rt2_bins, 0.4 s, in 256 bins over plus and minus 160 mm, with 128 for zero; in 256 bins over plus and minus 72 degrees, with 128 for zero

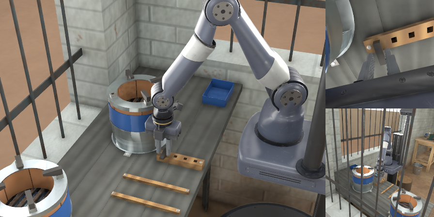R 417 160 54, 0 0 -100, -100 0 0, 24. Base. Camera -24 1280 1073, 30 -76 -57, -93 -35 -2

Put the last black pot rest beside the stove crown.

0 128 128 117 128 128 128 199 128 128 128
